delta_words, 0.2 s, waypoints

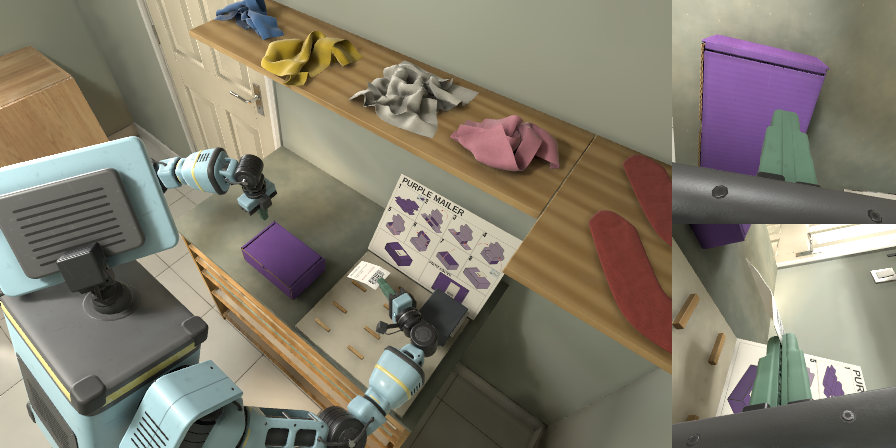R 140 1027 589, -45 13 88, -10 -99 9, 0. L -226 990 814, 6 100 5, 66 -8 75, 0. Base. Camera 2015, 0 79 62, 100 -1 0

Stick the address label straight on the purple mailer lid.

R left 12 up 3 tipnear 2 cw 5 tipright 1 close 1 L right 0 B500500500
